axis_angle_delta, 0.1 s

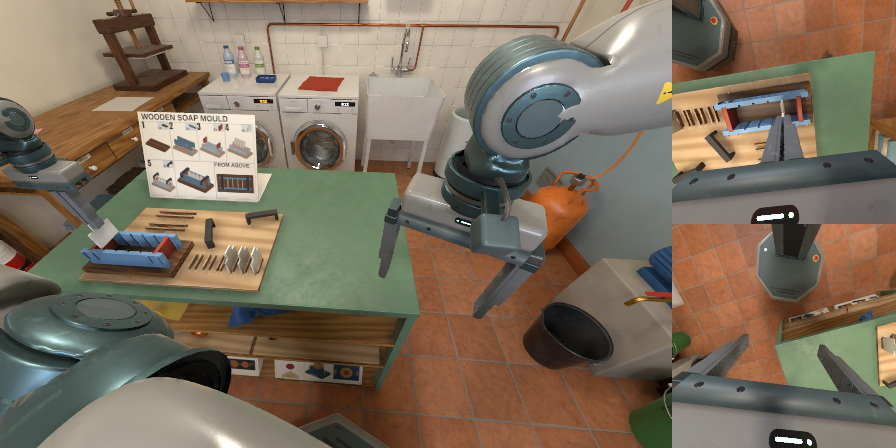R 362 12 1118, 0 0 -100, 0 100 0, 128. L 227 793 1002, 0 0 -100, -41 91 0, 3. Camera 125 42 1438, 63 34 -70, 47 -88 0

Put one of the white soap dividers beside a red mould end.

right position: 0.0 0.0 0.0
left position: 0.0 0.1 -0.2; gripper: 0.0
